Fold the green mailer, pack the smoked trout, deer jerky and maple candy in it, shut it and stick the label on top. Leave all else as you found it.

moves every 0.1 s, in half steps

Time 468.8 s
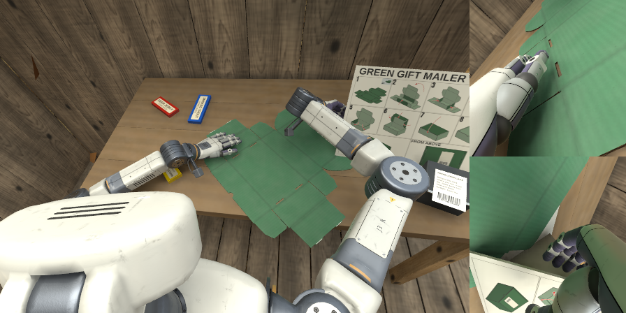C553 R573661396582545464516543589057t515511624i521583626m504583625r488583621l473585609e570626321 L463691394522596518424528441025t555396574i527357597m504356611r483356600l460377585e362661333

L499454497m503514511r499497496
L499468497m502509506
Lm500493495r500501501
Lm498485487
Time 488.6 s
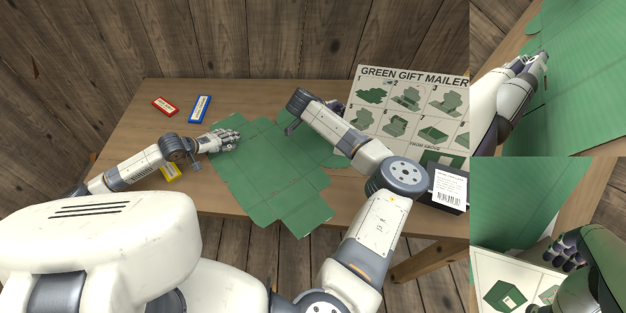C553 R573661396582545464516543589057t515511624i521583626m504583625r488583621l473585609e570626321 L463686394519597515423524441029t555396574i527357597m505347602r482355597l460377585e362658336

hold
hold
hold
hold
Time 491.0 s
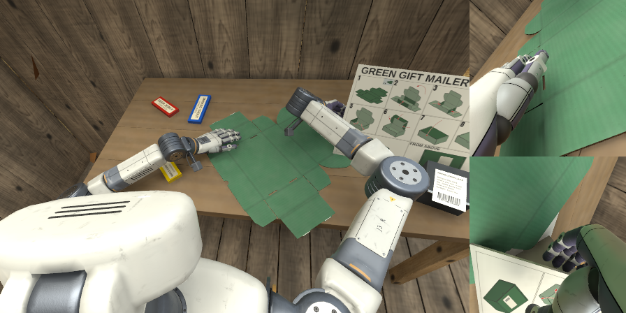C553 R573661396582545464516543589057t515511624i521583626m504583625r488583621l473585609e570626321 L463686394519597515423524441029t555396574i527357597m505347602r482355597l460377585e362658336

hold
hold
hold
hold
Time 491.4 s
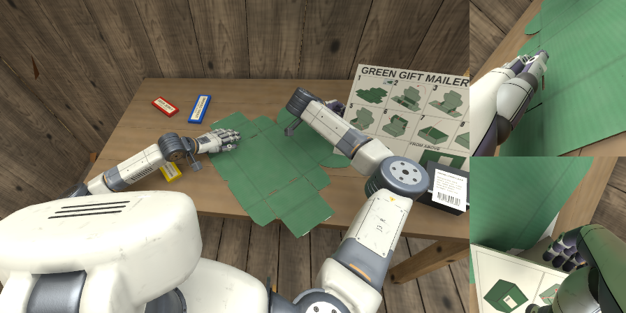C553 R573661396582545464516543589057t515511624i521583626m504583625r488583621l473585609e570626321 L463686394519597515423524441029t555396574i527357597m505347602r482355597l460377585e362658336

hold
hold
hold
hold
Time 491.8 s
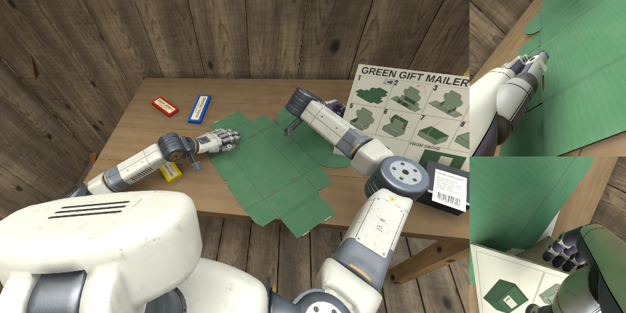C553 R573661396582545464516543589057t515511624i521583626m504583625r488583621l473585609e570626321 L463686394519597515423524441029t555396574i527357597m505347602r482355597l460377585e362658336

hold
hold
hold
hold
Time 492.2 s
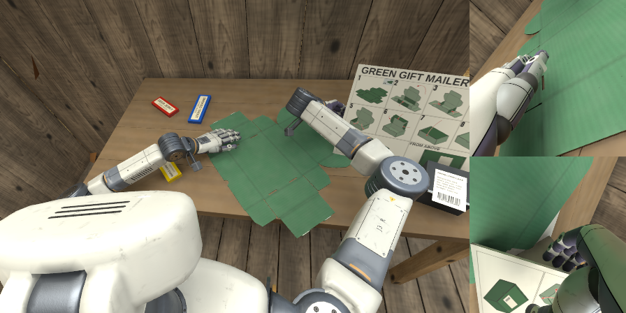C553 R573661396582545464516543589057t515511624i521583626m504583625r488583621l473585609e570626321 L463686394519597515423524441029t555396574i527357597m505347602r482355597l460377585e362658336

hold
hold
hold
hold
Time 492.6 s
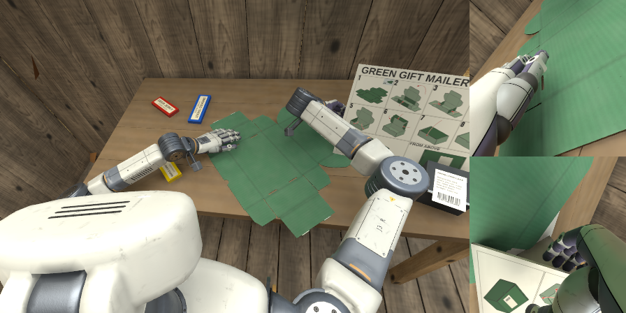C553 R573661396582545464516543589057t515511624i521583626m504583625r488583621l473585609e570626321 L463686394519597515423524441029t555396574i527357597m505347602r482355597l460377585e362658336

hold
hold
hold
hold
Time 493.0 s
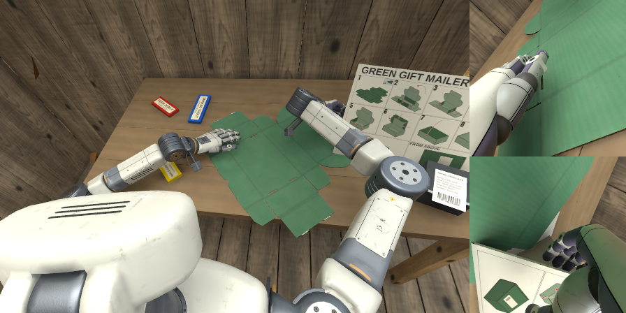C553 R573661396582545464516543589057t515511624i521583626m504583625r488583621l473585609e570626321 L463686394519597515423524441029t555396574i527357597m505347602r482355597l460377585e362658336

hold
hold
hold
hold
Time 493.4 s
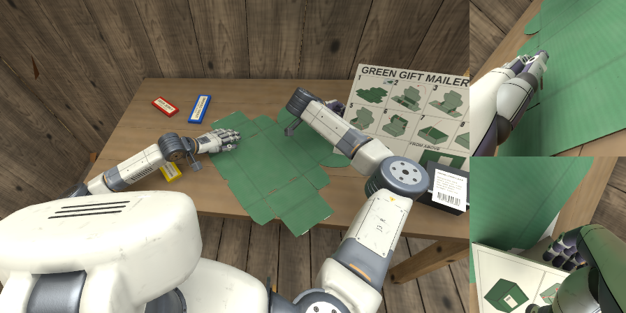C553 R573661396582545464516543589057t515511624i521583626m504583625r488583621l473585609e570626321 L463686394519597515423524441029t555396574i527357597m505347602r482355597l460377585e362658336

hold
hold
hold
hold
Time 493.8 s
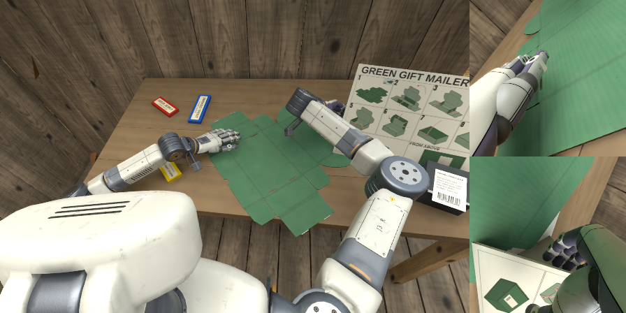C553 R573661396582545464516543589057t515511624i521583626m504583625r488583621l473585609e570626321 L463686394519597515423524441029t555396574i527357597m505347602r482355597l460377585e362658336

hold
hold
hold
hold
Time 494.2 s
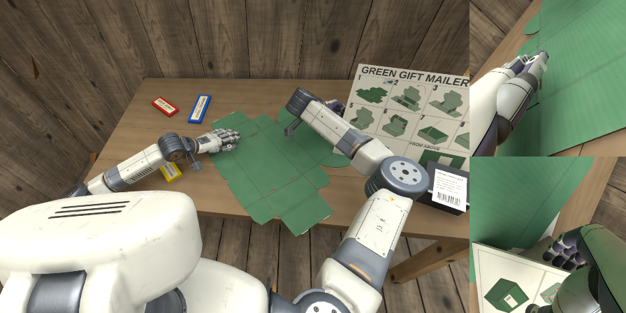C553 R573661396582545464516543589057t515511624i521583626m504583625r488583621l473585609e570626321 L463686394519597515423524441029t555396574i527357597m505347602r482355597l460377585e362658336

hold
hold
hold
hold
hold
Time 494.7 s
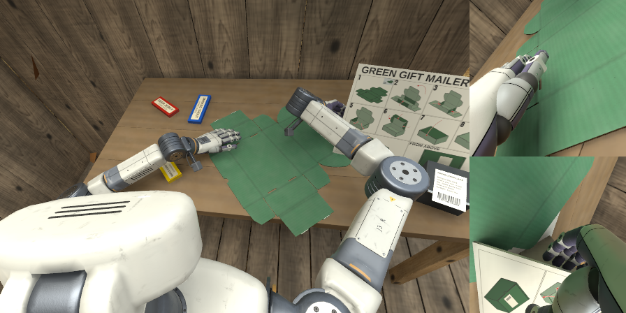C553 R573661396582545464516543589057t515511624i521583626m504583625r488583621l473585609e570626321 L463686394519597515423524441029t555396574i527357597m505347602r482355597l460377585e362658336

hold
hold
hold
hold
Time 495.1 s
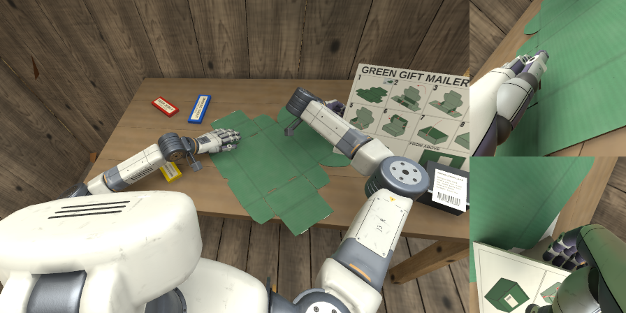C553 R573661396582545464516543589057t515511624i521583626m504583625r488583621l473585609e570626321 L463686394519597515423524441029t555396574i527357597m505347602r482355597l460377585e362658336

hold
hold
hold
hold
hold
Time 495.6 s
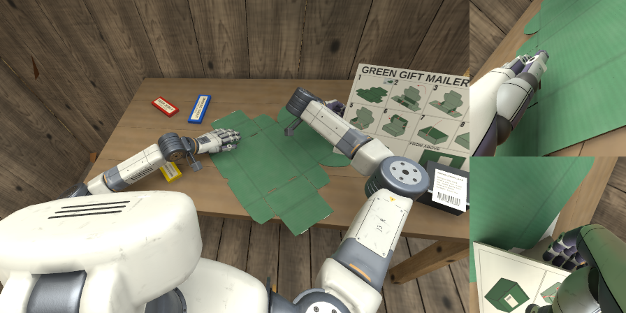C553 R573661396582545464516543589057t515511624i521583626m504583625r488583621l473585609e570626321 L463686394519597515423524441029t555396574i527357597m505347602r482355597l460377585e362658336

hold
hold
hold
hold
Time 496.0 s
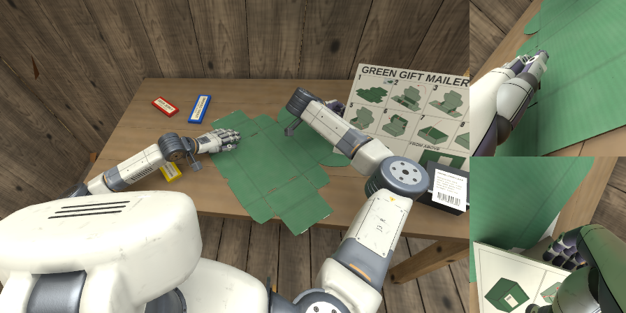C553 R573661396582545464516543589057t515511624i521583626m504583625r488583621l473585609e570626321 L463686394519597515423524441029t555396574i527357597m505347602r482355597l460377585e362658336

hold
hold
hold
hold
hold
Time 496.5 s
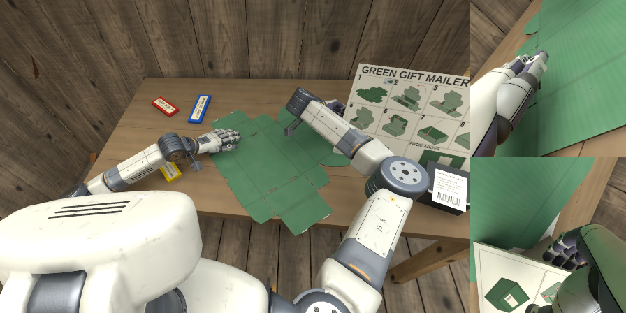C553 R573661396582545464516543589057t515511624i521583626m504583625r488583621l473585609e570626321 L463686394519597515423524441029t555396574i527357597m505347602r482355597l460377585e362658336

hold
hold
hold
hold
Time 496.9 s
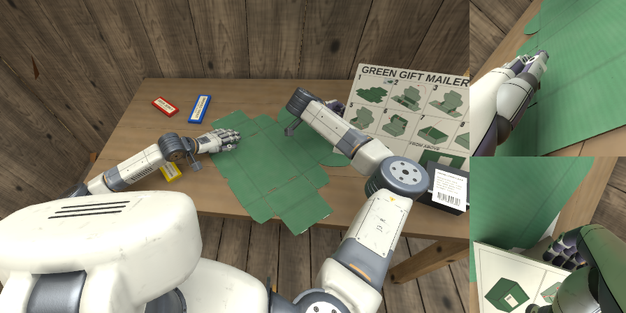C553 R573661396582545464516543589057t515511624i521583626m504583625r488583621l473585609e570626321 L463686394519597515423524441029t555396574i527357597m505347602r482355597l460377585e362658336

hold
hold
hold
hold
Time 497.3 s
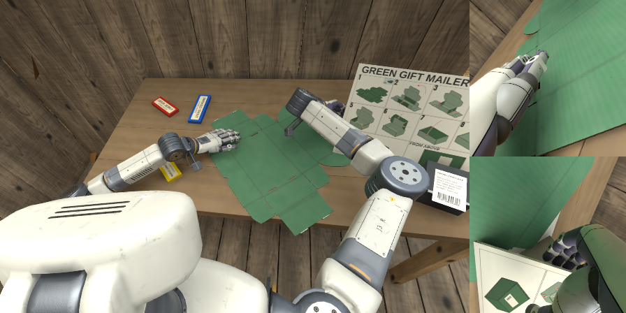C553 R573661396582545464516543589057t515511624i521583626m504583625r488583621l473585609e570626321 L463686394519597515423524441029t555396574i527357597m505347602r482355597l460377585e362658336

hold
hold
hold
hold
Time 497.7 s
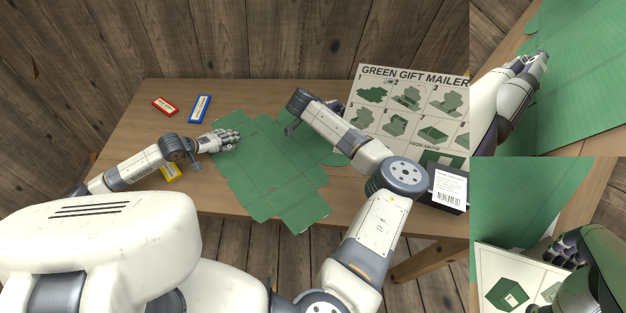C553 R573661396582545464516543589057t515511624i521583626m504583625r488583621l473585609e570626321 L463686394519597515423524441029t555396574i527357597m505347602r482355597l460377585e362658336

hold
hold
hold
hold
